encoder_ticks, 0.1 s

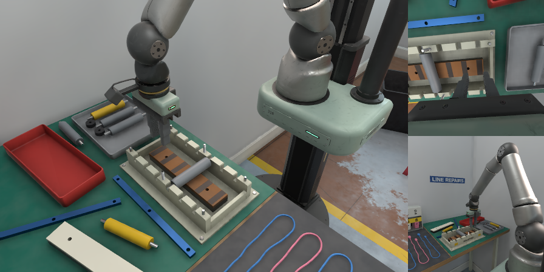R joints 21 24 12 114 -8 42 -5, 489 -86 80, 0 0 -100, 2 -100 0, 30. Torso joints 461. Base. Camera 786 392 539, -52 -57 -64, -73 68 -1
2285,2322,2186,3347,1961,2531,1992,30,461,0,0,2048

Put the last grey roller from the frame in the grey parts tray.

2209,2314,2195,3361,1960,2527,2077,30,461,0,0,2048
